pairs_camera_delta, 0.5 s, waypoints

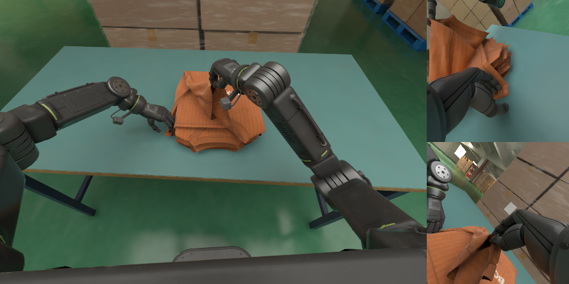R 5 -169 534, -27 15 95, -45 -89 1, 0, tips 13 38 102, 17 47 105, 4 46 105, -11 40 102, -23 43 92. L -182 -45 684, 9 57 81, -100 4 8, 30, tips 13 -18 104, 18 -61 105, 3 -60 105, -10 -61 102, -23 -63 92. Base. Head -3 55. Camera 550, 0 -57 -82

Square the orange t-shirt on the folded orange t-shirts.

R: position x=+0 y=+0 z=+1 thumb thumb_x=+4 thumb_y=+30 thumb_z=-19 index index_x=-1 index_y=-20 index_z=-10 middle middle_x=+1 middle_y=-9 middle_z=-4 ring ring_x=+0 ring_y=+0 ring_z=+0 little little_x=+0 little_y=+0 little_z=+0 | L: position x=+0 y=+1 z=+2 rotation rx=+0.0 ry=+0.1 rz=+0.0 grip=-30 thumb thumb_x=+2 thumb_y=-23 thumb_z=-6 index index_x=+0 index_y=+13 index_z=-3 middle middle_x=+0 middle_y=+7 middle_z=-2 ring ring_x=+0 ring_y=+7 ring_z=+0 little little_x=+0 little_y=+7 little_z=+0 | base forward=+0 left=+0 turn_left=+0.0 | head pan=+0.0 tilt=-0.1
